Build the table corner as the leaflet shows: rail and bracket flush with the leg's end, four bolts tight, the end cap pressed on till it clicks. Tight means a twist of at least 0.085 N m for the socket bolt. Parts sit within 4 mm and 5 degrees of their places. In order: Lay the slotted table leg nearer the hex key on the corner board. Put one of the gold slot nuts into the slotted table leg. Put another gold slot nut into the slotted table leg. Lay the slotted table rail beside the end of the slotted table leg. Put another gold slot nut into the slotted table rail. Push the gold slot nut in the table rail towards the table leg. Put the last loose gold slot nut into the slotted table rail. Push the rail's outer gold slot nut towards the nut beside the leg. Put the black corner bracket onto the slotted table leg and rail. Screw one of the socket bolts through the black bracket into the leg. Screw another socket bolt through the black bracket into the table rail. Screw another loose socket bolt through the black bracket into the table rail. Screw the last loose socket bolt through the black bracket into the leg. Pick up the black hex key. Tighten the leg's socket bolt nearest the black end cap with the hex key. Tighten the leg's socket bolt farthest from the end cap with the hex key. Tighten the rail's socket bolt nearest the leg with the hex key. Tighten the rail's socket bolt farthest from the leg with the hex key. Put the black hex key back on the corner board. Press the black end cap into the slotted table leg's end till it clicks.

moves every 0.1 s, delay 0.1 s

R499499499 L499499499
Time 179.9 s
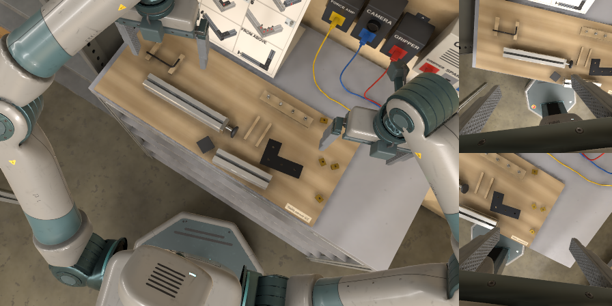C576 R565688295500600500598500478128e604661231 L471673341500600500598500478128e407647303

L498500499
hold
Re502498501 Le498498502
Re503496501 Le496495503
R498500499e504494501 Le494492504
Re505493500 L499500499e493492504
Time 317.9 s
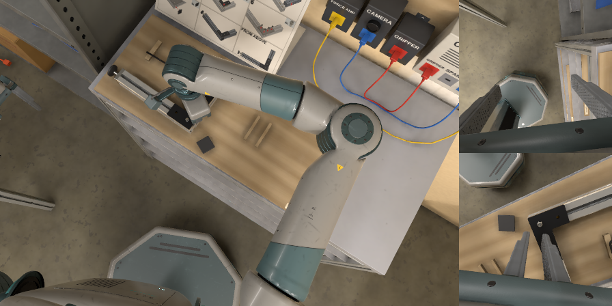C576 R481733332500600500442500582022e559670297 L378709314500600500556500583128e303673290

R529500505500436500500
R529500505500436500500
R529500505500436500500
R530499506500436500500
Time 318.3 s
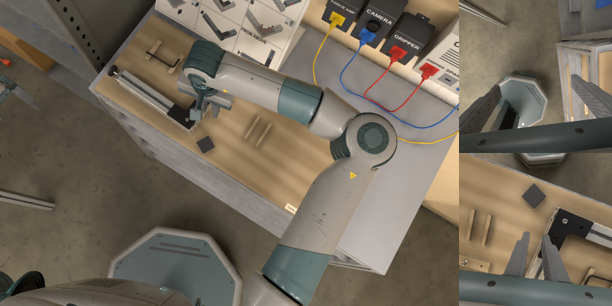C576 R491734334500600500402500520022e566673293 L378709314500600500556500583128e303673290

R530499505500436500500
R530499505500435500500
R529499505500435500500e516500488
R529499506500436501500
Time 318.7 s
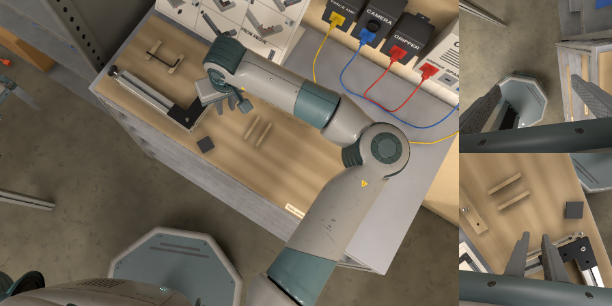C576 R501733336500600500415500447022e572674289 L378709313500600500556500583128e303673290

R529499506500436500500
R529500505500436500500
R529500505500436500500
R529499505500436500500
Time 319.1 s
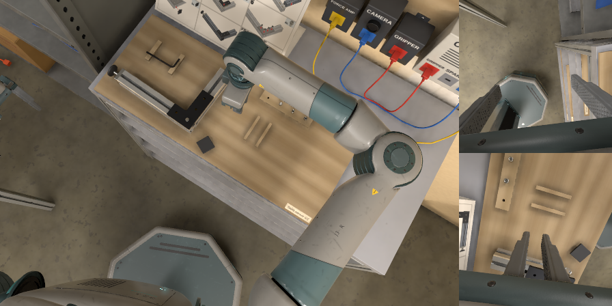C576 R511734338500600500475500403022e577674284 L378709313500600500556500583128e303673290

R530499506500436500500
R529499506501435500500
R529499506500435500500e511501490
R529499505500436500500e511499489 Le501503502
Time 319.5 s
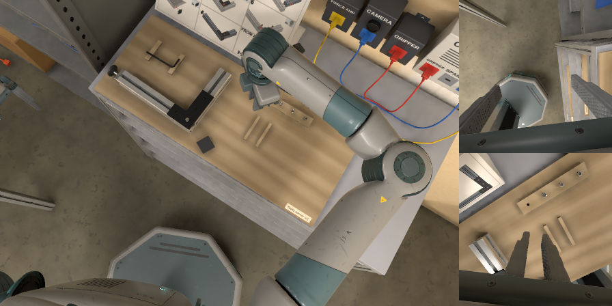C576 R521734341500600500549500413022e581676280 L378709313500600500556500583128e303673290

R529499505500436500500
R529501505500436500500
R528501506500437500500
R526507505501443500500
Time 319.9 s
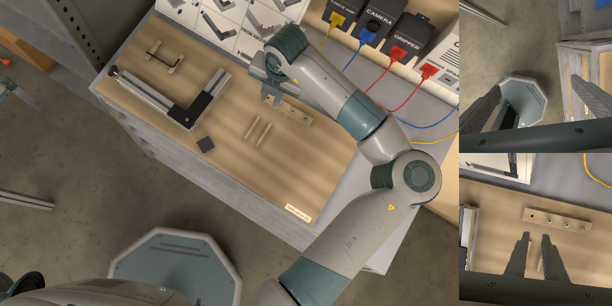C576 R530734343499600500595500470022e584676277 L378709313500600500556500583128e304673291

R521519503501455500500
R514526502501469499500
R507526500500484499500
R503519500
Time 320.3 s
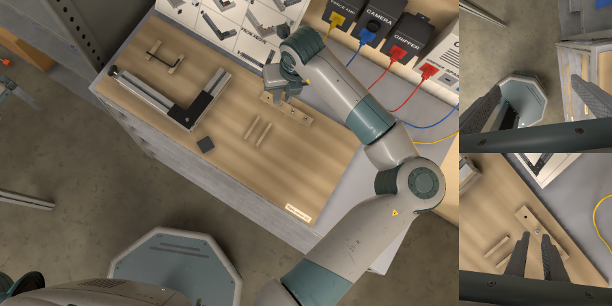C576 R537740344500600500598500520022e586680275 L379709313500600500556500583128e304673291

R501510499
hold
hold
hold
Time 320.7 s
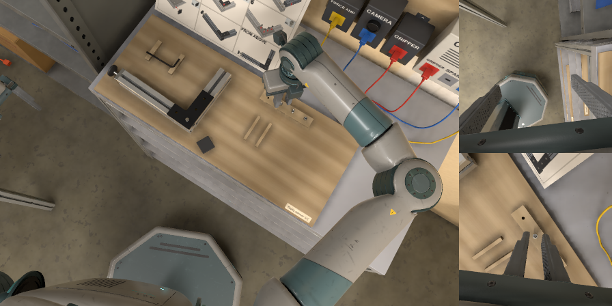C576 R537744344500600500597500523022e586681275 L378709313500600500556500583128e304673291

hold
hold
R499499499
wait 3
R500503499
R500507500
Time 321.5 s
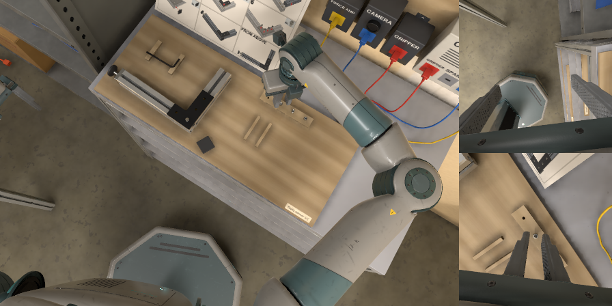C576 R537744344500600500597500523022e586681275 L378709313500600500556500583128e304673291

R500511500
R501511500
hold
hold
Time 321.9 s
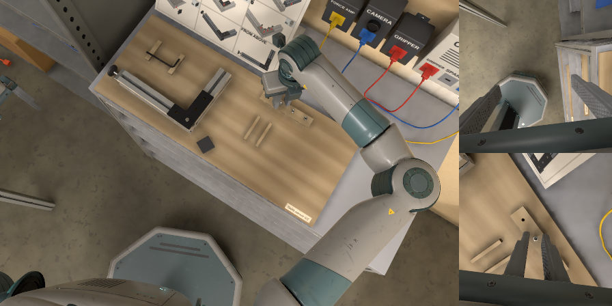C576 R537747344500600500597500523022e586683275 L378709314500600500556500583128e304673291

R500500499
R500499499501499500478
hold
R500499499
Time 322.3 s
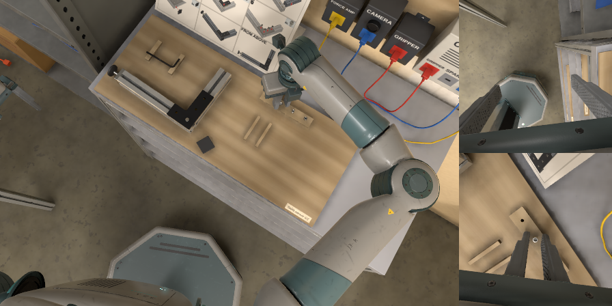C576 R537748344500600500597500523008e586683275 L378709313500600500556500583128e304673291

hold
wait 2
R500494499
R500488499
R499480499
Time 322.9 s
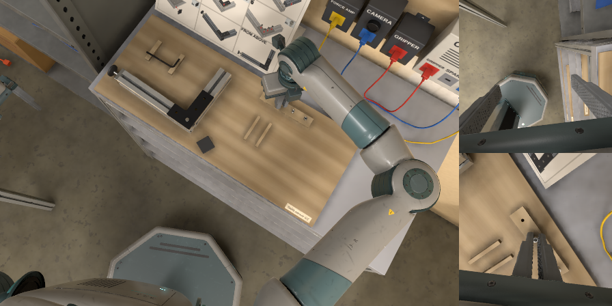C576 R537747344500600500597500524009e586682275 L378709313500600500556500583128e304673291

R497474499500499500500
R486468499500496500500e492483510
R473466499500491500500e486481515
R455473500500485500500
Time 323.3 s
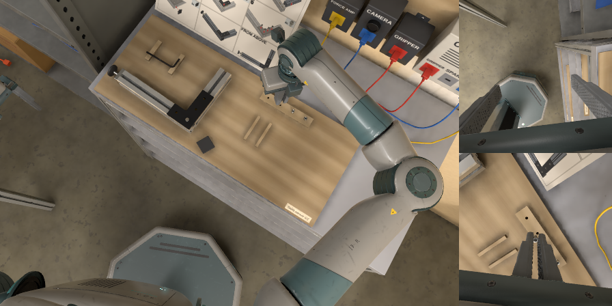C576 R533737345500600501596500528009e585677276 L379709313500600500556500583128e304673291

R441484500499481500500
R432493500499478500500
R429497500500477500500
R429499499500476501500
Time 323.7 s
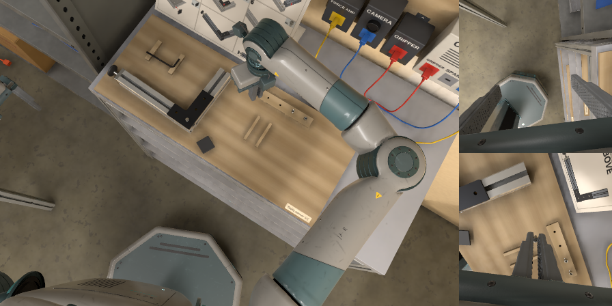C576 R512733345501600500587500550009e573675287 L378709314500600500556500583128e304673291

R430499499501477501500
R437500499500479501500
R446501499500482501500
R463506499500487501500
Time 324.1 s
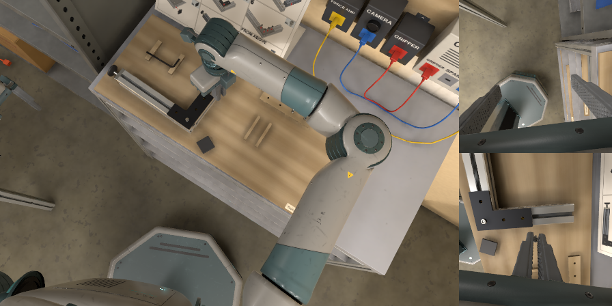C576 R490733346500600500571500570009e559675297 L378709314500600500556500583128e304673291

R478509499501492501500
R492509499
hold
hold
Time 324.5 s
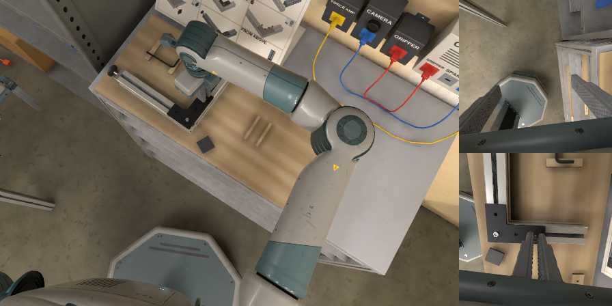C576 R484736346499600500566500575009e556677299 L378709313500600500556500583128e304673291

hold
hold
R500500499
R500502499
R500505499500500499500
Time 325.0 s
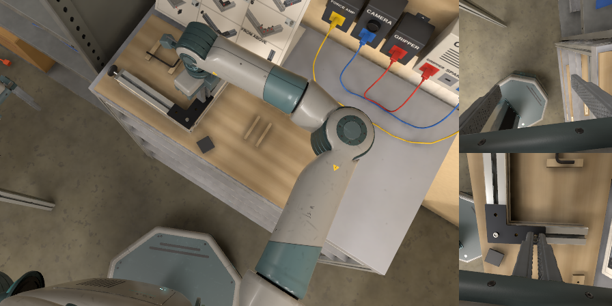C576 R484737346499600500566500575009e556677299 L378709313500600500556500583128e304673290

R501506498
R501505498
R501504499
hold
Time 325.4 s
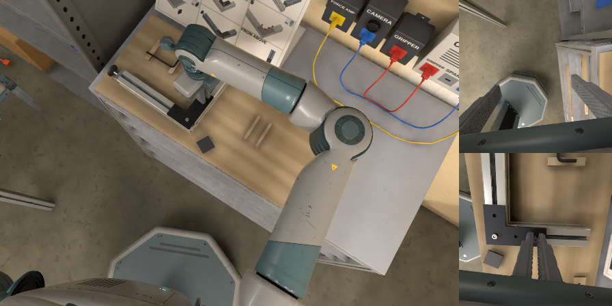C576 R484739346500600500566500575009e555678299 L378709314500600500556500583128e304673291

R501501499
hold
hold
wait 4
R501499499500523500500
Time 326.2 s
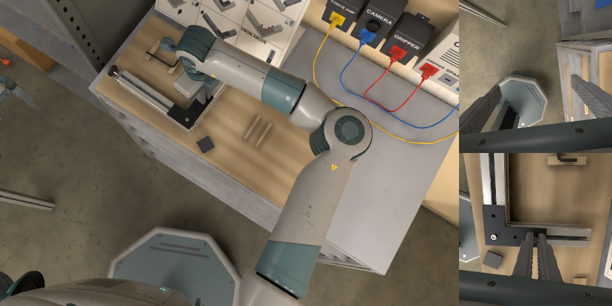C576 R484739346500600500566500575009e555678299 L378709314500600500556500583128e304673291

R501499499500547500500e500498500
R501499499500566500500
R501499499500570500500
R501499499500571501500
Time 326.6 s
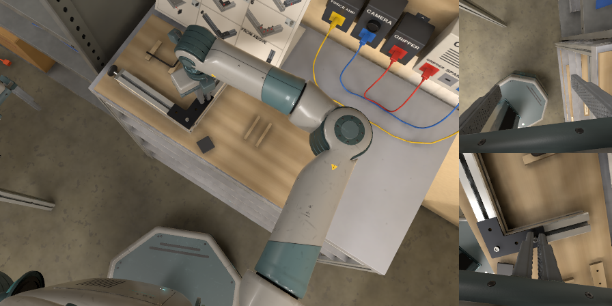C576 R484739346500600500595500531009e555678299 L378709314500600500556500583128e304673291

R501499499500571501500
R501499499500572500500
R501499498500572500500
R501499498500572500500
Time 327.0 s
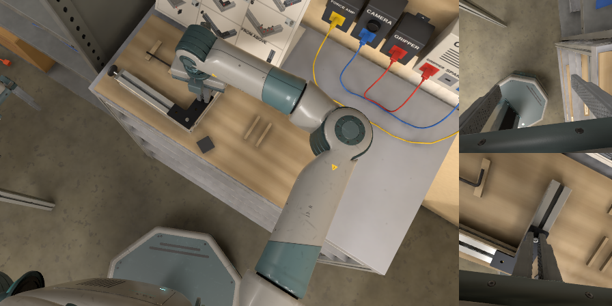C576 R484739346500600500587500450009e555678299 L378709313500600500556500583128e304673291

R501499498500571500500
R501499499500571500500
R501499499500572500500
R501499499500572500500
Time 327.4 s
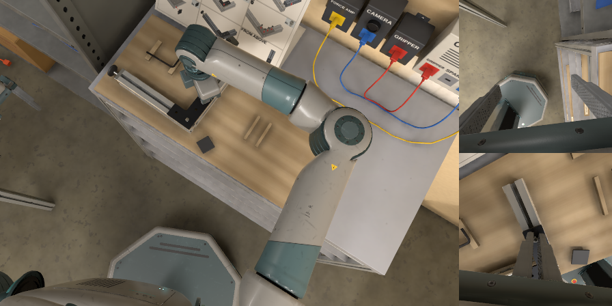C576 R484739346500600499520499402009e555679299 L378709313500600500556500583128e304673291

R501499499501572500500e500500500
R501499499501571500500
R501499499500571500500
R501499499500572500500
